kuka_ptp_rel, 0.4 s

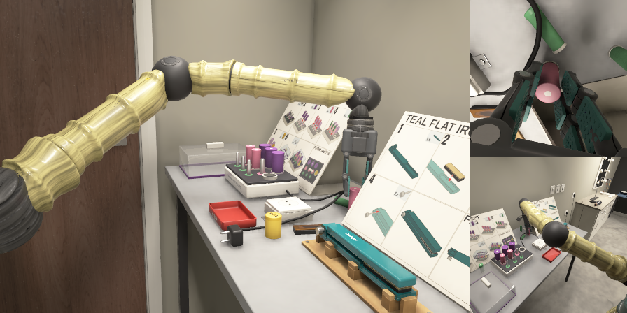R joints 118 19 -86 77 52 -85 92, 463 -902 919, -16 2 -99, -9 -100 0, 27. Torso joints 410. Camera -579 -791 1240, 96 18 -23, 18 -98 1

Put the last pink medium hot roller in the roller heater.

PTP_REL {A1 0.04, A2 1.63, A3 0.13, A4 -3.47, A5 -0.30, A6 -1.05, A7 1.53}
GRIP(0.0)
